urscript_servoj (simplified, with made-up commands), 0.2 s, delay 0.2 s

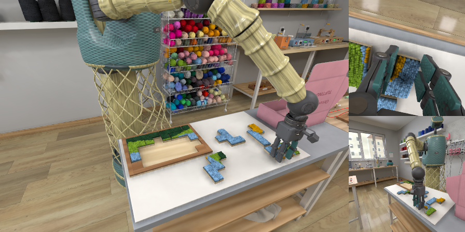R joints 96 17 26 59 139 45 63, 925 -268 41, 0 0 -100, -71 -71 0, 38. Torso joints 761. Camera 774 -937 537, -38 77 -51, 90 44 -1
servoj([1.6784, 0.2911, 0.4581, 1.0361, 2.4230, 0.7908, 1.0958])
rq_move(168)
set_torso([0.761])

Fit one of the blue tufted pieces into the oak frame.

servoj([1.7461, 0.3191, 0.4525, 1.1186, 2.4001, 0.7903, 1.0876])
rq_move(193)
